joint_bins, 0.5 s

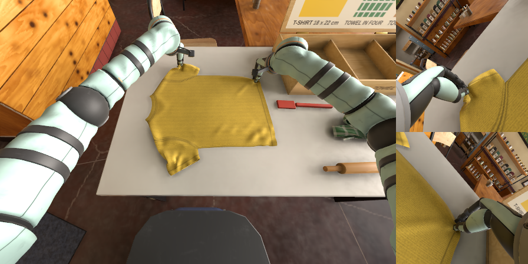R joints 69 53 -46 86 65 -76 67, 688 -234 778, 5 0 -100, 100 1 5, 0, tips 13 32 106, 18 43 106, 5 43 105. L joints 85 23 -45 50 58 -73 55, 759 70 791, 4 -1 -100, -99 11 -4, 0, tips 15 -40 102, 16 -48 104, 3 -41 102. Torso joints 129. Base. Head 0 46. Camera 219 -1 1213, 46 0 -89, 0 -100 0

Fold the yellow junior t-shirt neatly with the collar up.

121 133 131 143 113 132 138 0 128 128 128 128 128 128 128 128 128 120 140 130 169 123 106 156 0 128 128 128 128 128 128 128 128 128 128 128 128 128 128 128
